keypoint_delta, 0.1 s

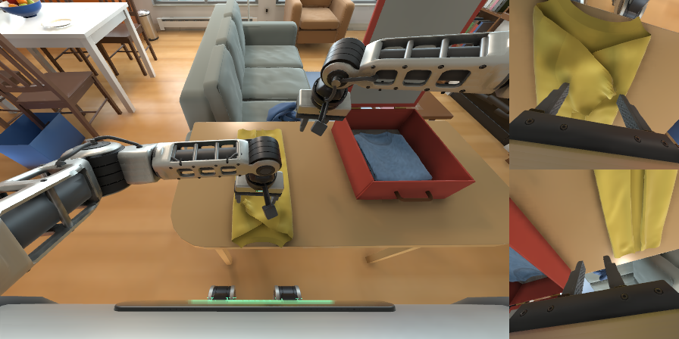R 158 352 398, 2 95 31, -100 -1 9, 34. L 4 478 238, -6 100 7, -100 -7 0, 88. Base. Head 0 54. Camera 514, 0 81 58, 100 0 0

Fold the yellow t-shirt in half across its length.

R507499489507502486509502497 L499480500510501501490500501 B500500500
